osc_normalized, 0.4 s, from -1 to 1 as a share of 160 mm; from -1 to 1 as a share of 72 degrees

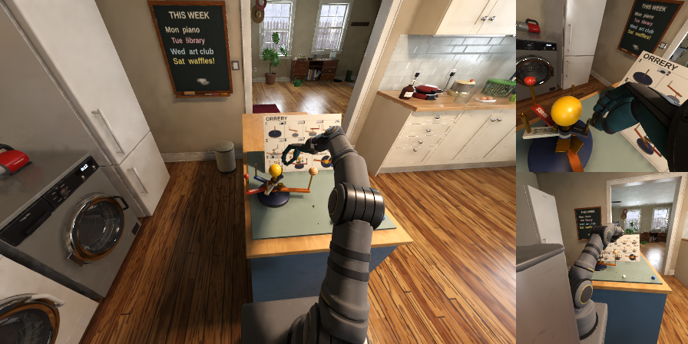R 609 -20 1045, -12 48 -87, 92 39 9, 11, tips 13 28 104, 20 50 104, 5 53 106. Base. Head -5 39. Camera 25 151 1479, 77 -7 -63, -9 -100 0

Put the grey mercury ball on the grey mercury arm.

[-0.003, 0.043, -0.058, 0.000, 0.000, 0.000, 1.00, 0.000, 0.000, 0.000, 0.000, 0.000, 0.000, 0.000, 0.000, 0.000, 0.000, 0.000, 0.000, 0.000, 0.000]
